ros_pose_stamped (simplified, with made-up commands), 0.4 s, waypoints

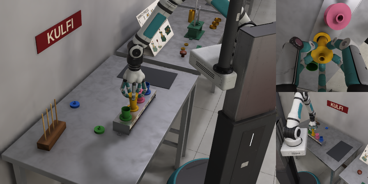R 212 491 148, 0 1 -100, -98 -20 0, 45, tips 0 -30 145, 29 -9 145, 19 24 145, -18 25 146, -29 -9 145. Base. Camera -1091 1148 1123, 74 -39 -55, -44 -90 4
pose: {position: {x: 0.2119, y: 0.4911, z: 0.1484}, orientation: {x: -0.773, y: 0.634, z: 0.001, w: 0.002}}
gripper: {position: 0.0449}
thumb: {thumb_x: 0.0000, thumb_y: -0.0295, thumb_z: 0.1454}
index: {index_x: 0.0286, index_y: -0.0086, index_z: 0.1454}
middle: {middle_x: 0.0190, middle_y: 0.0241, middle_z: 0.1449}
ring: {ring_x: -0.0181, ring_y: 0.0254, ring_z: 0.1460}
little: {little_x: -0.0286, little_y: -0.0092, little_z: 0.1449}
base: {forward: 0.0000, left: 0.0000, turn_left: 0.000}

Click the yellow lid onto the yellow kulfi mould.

pose: {position: {x: 0.2123, y: 0.4907, z: 0.1354}, orientation: {x: -0.773, y: 0.634, z: 0.007, w: 0.009}}
gripper: {position: 0.0299}
thumb: {thumb_x: 0.0000, thumb_y: -0.0035, thumb_z: 0.1314}
index: {index_x: -0.0065, index_y: 0.0023, index_z: 0.1224}
middle: {middle_x: -0.0030, middle_y: -0.0039, middle_z: 0.1239}
ring: {ring_x: 0.0039, ring_y: -0.0056, ring_z: 0.1230}
little: {little_x: 0.0044, little_y: 0.0018, little_z: 0.1238}
base: {forward: 0.0000, left: 0.0001, turn_left: 0.000}
